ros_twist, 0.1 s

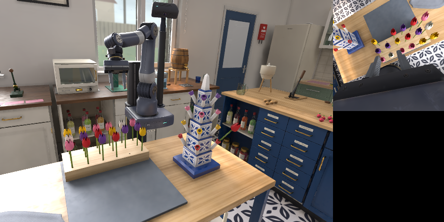R 374 -270 341, 50 -5 -86, -10 -100 0, 45. Base. Camera 1269 -487 553, -83 44 -34, 45 89 5

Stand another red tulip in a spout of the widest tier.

twist: {linear: {x: 0.000, y: 0.000, z: 0.000}, angular: {x: 0.00, y: 0.00, z: 0.00}}
gripper: {position: 0.045}
cmd_vel: {linear: {x: 0.036, y: -0.071}, angular: {z: 0.16}}
